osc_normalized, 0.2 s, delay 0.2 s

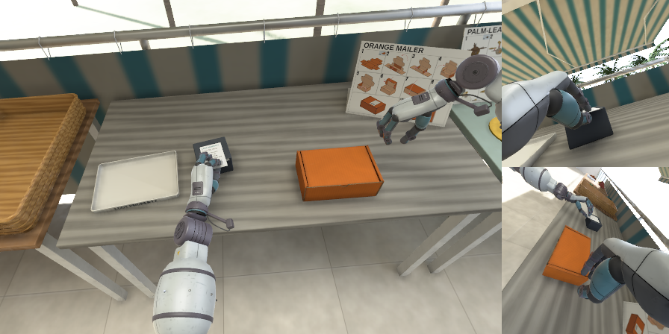R 750 -185 949, 1 0 -100, 21 98 1, 26, tips 21 35 153, 30 81 155, 6 81 154. L 769 385 858, 82 -24 -52, -55 -12 -82, 6, tips 22 -48 154, 30 -70 156, 6 -79 154. Base. Camera 167 278 1590, 63 -1 -78, -7 -100 -4

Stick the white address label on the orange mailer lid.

[0.000, 0.000, 0.000, 0.000, 0.000, 0.000, 0.57, 0.000, 0.000, 0.000, 0.000, 0.000, 0.000, 0.000, 0.000, 0.000, 0.000, 0.000, 0.000, 0.000, 0.000, 0.000, 1.00, 0.000, 0.000, 0.000, 0.000, 0.000, 0.000, 0.000, 0.007, -0.002, 0.000, 0.000, 0.000]
